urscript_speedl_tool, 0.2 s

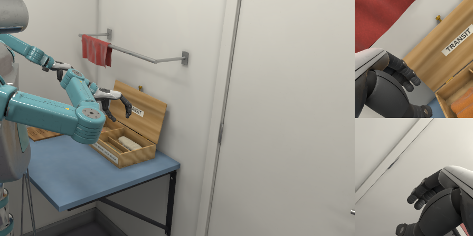R -172 530 1349, 40 92 5, 91 -40 12, 37, tips 15 21 124, 21 73 126, 4 73 125. L -491 564 1828, 25 95 21, -73 33 -60, 37, tips 15 -21 124, 21 -73 125, 4 -73 125. Base. Camera 1675, 3 36 93, 100 -9 0

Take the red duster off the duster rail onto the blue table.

speedl(in_tool([-0.002, 0.033, -0.077, 0.00, 0.00, 0.00]), a=5) # right
rq_move(155) # right
set_thumb([0.000, 0.000, 0.000]) # right
set_index([0.000, 0.000, 0.000]) # right
set_middle([0.000, 0.000, 0.000]) # right
speedl(in_tool([0.004, -0.026, -0.079, 0.00, 0.00, 0.00]), a=5) # left
rq_move(155) # left
set_thumb([0.000, 0.000, 0.000]) # left
set_index([0.000, 0.000, 0.000]) # left
set_middle([0.000, 0.000, 0.000]) # left
set_base([0.000, 0.000, 0.00])
